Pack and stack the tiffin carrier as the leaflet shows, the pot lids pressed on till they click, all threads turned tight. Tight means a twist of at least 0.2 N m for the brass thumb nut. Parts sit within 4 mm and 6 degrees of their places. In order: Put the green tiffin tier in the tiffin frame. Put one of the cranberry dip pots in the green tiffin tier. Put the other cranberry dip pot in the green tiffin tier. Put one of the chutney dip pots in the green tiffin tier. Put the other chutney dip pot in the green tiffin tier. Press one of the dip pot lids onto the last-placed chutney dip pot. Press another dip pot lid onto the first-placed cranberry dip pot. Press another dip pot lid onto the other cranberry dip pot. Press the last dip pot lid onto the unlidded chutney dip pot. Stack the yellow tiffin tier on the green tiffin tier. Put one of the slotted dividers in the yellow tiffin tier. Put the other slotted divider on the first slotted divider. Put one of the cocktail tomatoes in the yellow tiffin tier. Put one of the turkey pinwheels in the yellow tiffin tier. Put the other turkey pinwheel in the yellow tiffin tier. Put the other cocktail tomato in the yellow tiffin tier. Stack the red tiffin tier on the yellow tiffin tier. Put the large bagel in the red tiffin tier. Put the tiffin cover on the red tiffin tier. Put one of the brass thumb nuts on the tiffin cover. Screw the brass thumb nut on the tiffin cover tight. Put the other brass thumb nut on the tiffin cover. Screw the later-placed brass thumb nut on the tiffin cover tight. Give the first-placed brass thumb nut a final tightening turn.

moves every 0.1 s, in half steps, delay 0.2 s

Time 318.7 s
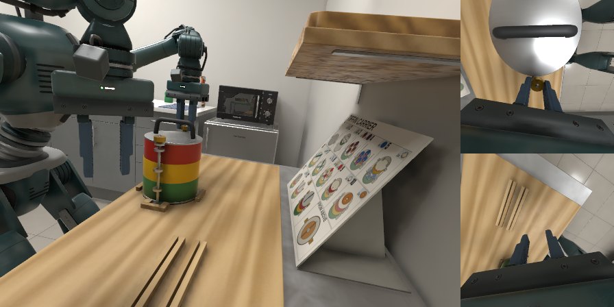C515 R460535334499600500413499450034e394474300 L471534431501600500417500556024e456468504

L500500500499606498500
L500500500499608498500e507520505
L500500500499608498500
L500500500499608498500
L500500500498608501500e505516504
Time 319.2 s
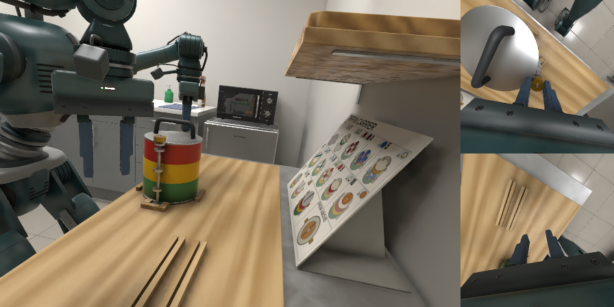C515 R460535334499600500413499450034e394474300 L471534431501600500498500600024e458473505

L500500500498606501500
L500500500499606498500
L500500500499608498500
L500500500498608501500e504514503
L500500500500608500500
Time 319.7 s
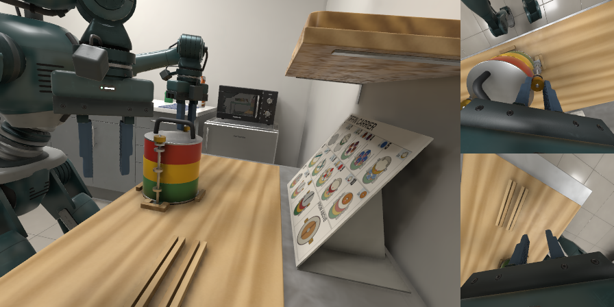C515 R460535334499600500413499450034e394474300 L471534431500600500580500559024e459478505

L500500500500608500500
L501500502500608500500e504516503
L501500502500606500500
L501500502498606501500
L501500502497608499500e503512501
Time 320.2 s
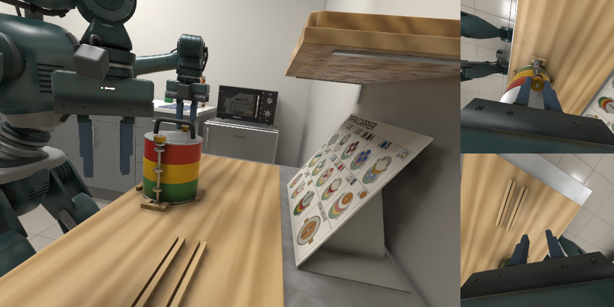C515 R460535334499600500413499450034e394474300 L471534430500600501595500468024e460482505

L501500502499608498500
L501500502499608498500
L501500502499606498500e502508499
L501500502499594498500
L501500502499578498500
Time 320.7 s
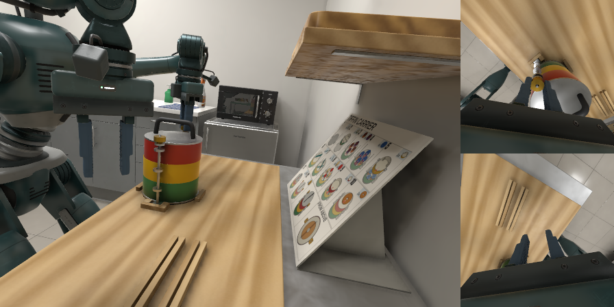C515 R460535334499600500413499450034e394474300 L471534430500600501528501404024e461485505

L501500502500548500500
hold
hold
hold
L501500502500516500500
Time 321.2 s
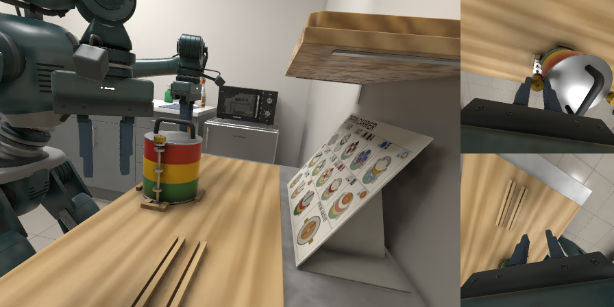C515 R460535334499600500413499450034e394474300 L471534430500600501482501402024e462486505

L501500502500534500500
L501500502500558500500
L501500502499572498500
L501500502499572498500e499502503
L501500502500562500500
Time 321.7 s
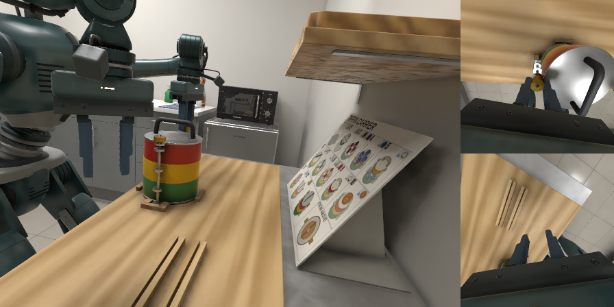C515 R460535334499600500413499450034e394474300 L471534430500600501454501411024e462488505

L501500502500538500500
L501500502500516500500
hold
hold
L501500502500502500510
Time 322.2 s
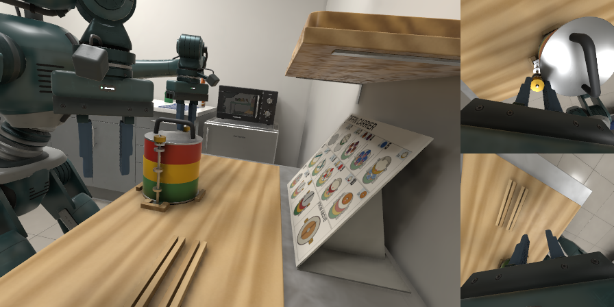C515 R460535334499600500413499450034e394474300 L471534430500600501426501433024e462488505

hold
hold
hold
L497500499500492500500
L498500501500476500500
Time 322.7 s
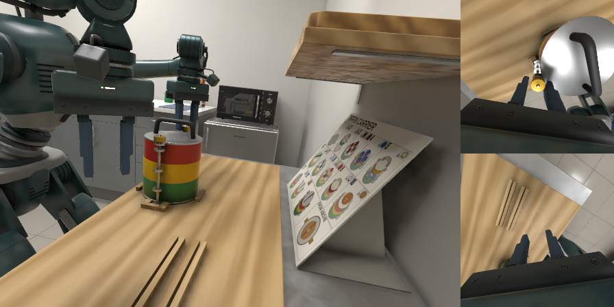C515 R460535334499600500413499450034e394474300 L471534431500600501426501433034e462488505

L500500500500448500500
L500500500500420500500e498490501
L499500498501400502500
L500500500501394502500
L500500500500392500500e496486502
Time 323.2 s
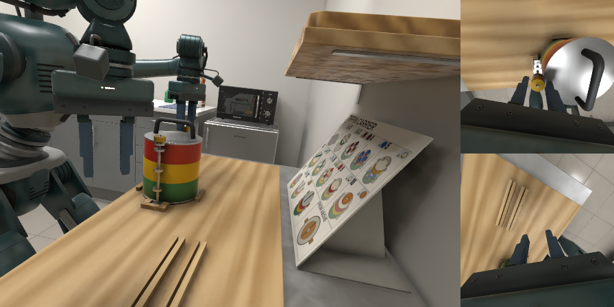C515 R460535334499600500413499450034e394474300 L471534431500600501469501405034e462487505

L500500500500392500500
L500500500500400500500
L500500500501412502500e497488499
L500500500501436502500
L500500500500468500500
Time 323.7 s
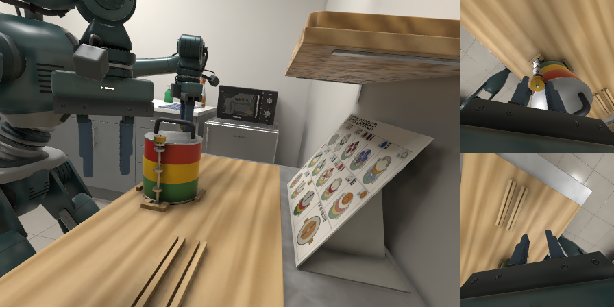C515 R460535334499600500413499450034e394474300 L471534431500600500556501417034e461484505

L500500500
hold
L500500500500502500480
hold
hold
L500500500
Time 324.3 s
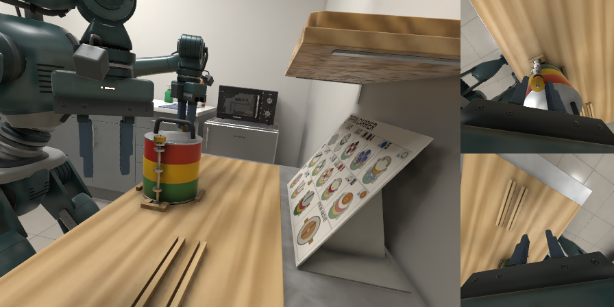C515 R460535334499600500413499450034e394474300 L471534431500600500567500426030e461483505

hold
hold
L498500501500508500500
L498500501500524500500
L498500501500540500500
L498500501500550500500
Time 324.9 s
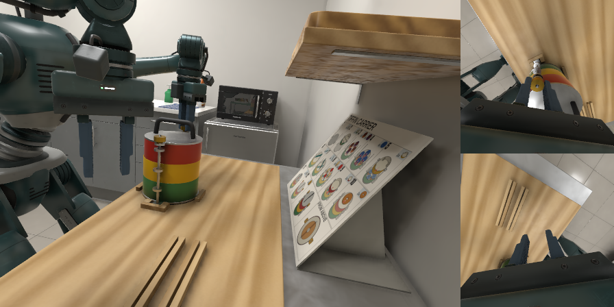C515 R460535334499600500413499450034e394474300 L471534431500600500562500422024e461484505

L498500501500550500500
L498500501500546500500e501500497
L498500501500534500500
L498500501500520500500
hold
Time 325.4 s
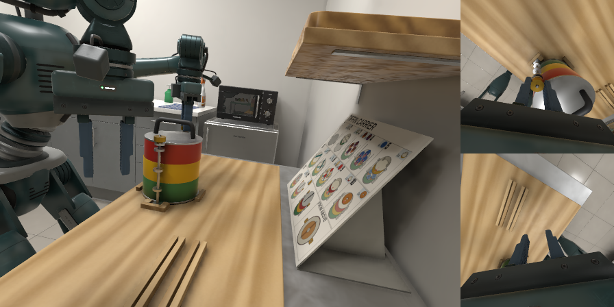C515 R460535334499600500413499450034e394474300 L471534431500600500531500405025e461484505

hold
R501496520500494500500 L498500501500502500510
R502492544500486500500 L498496501500502500509
R505486574500478500500 L501478502
R506482594500470500500 L504458503
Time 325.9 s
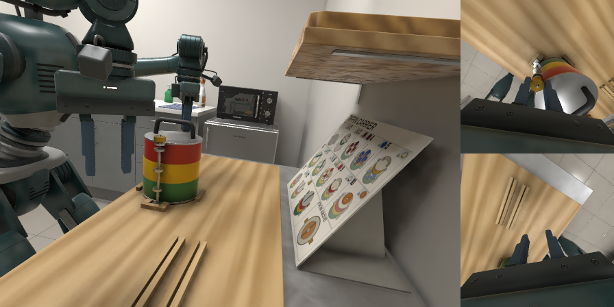C515 R460535338500600500416499446034e396473301 L470534431500600500528500404034e461485505

R507480605500466500500e552466543 L505440513
R506478607502466499500e553464549 L509436531
R507478609502466499500 L520464564
R507480609500464500500 L528498589
R509480608501464502500 L532522605e464522582
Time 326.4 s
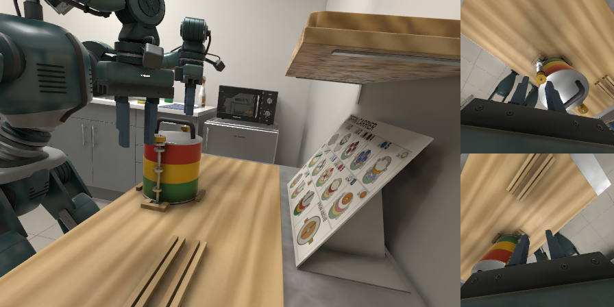C515 R462529364500600500434500425034e409465312 L473521437500600500527500404034e458480510

R508482602501468502500 L532524605
R504490581502474499500 L531522603502500499500
R503500559502482499500 L531522603
R502508530502490499500 L531522603
R501514511 L529522600e455518552
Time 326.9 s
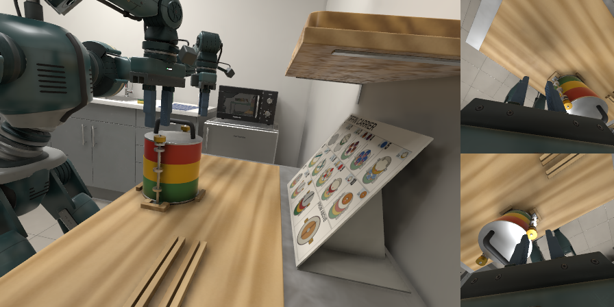C515 R463526387500600499456499410034e421462327 L481527464500600500527500404034e448487530

R500510500 L523522580e462510540
L517522554e476510524
L510520528
L504516512
L500510500
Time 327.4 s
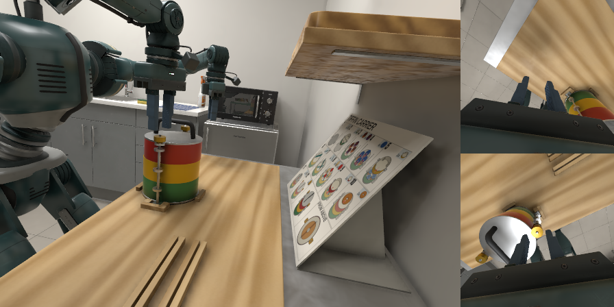C515 R464528389500600500457500410034e422462327 L487532482500600500527500404034e440491539

L499504498
hold
hold
R500512500
R500524500
R502530499
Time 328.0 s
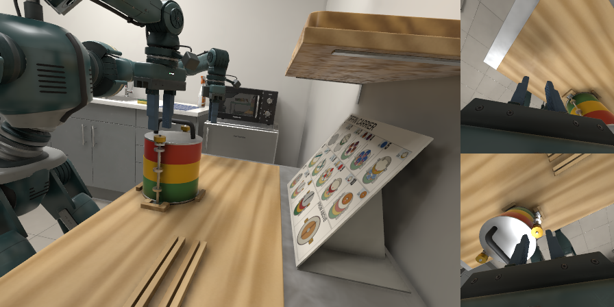C515 R464528389500600500457500410034e422463327 L487534482500600500527500404034e439491540

R500528500
R500522500
R500514500500498500500
R500508500498484501500e502498504
R500504500498464501500
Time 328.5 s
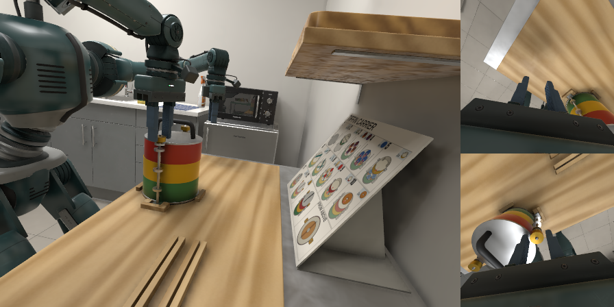C515 R464534388500600500457500410034e424465327 L487534482500600500527500404034e439491540

R500500500500434500500
R500500500501408502500
R500500500501396502500
R500500500500394500500e505518493
R500498500502392499500
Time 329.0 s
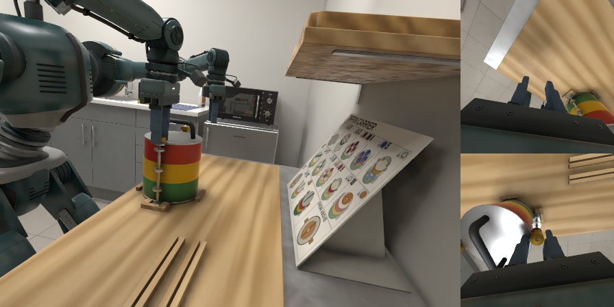C515 R464535388499600499509499400034e425469326 L487534482500600500527500404034e439491540

R500500500502394499500
R500500500500406500500
R500500500500422500500
R500500500500452500500
hold
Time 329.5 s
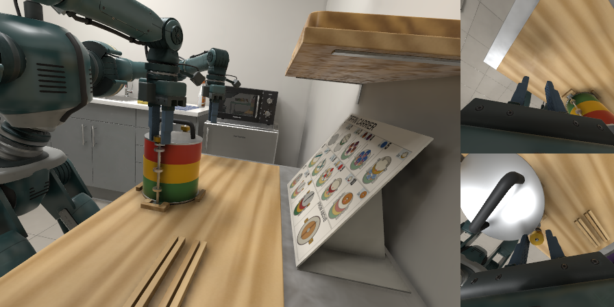C515 R464535389500600499584500445034e427473324 L487534482500600500527500404034e439491540

hold
R500500500500500500480
hold
hold
hold
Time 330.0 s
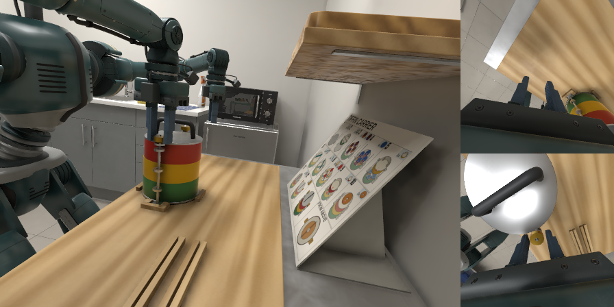C515 R464535388500600499591500458025e427474324 L487534482500600500527500404034e439491540

hold
hold
R500500500500518500500e497490504
R500500500500538500500
R500500500500562500500
R502500499500580500500
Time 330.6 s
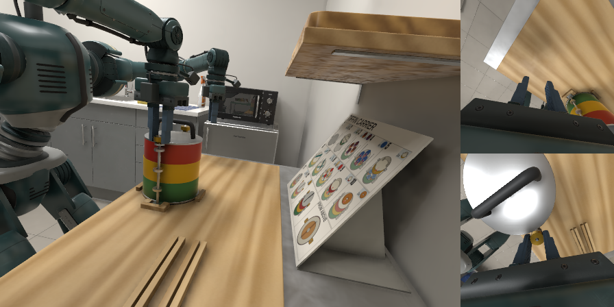C515 R464535388500600499585500447024e426473325 L487534482500600500527500404034e439491540

R502500499500590500500
R502500499500592500500e495478507
R502500499500584500500
R502500499500570500500
R502500499500542500500
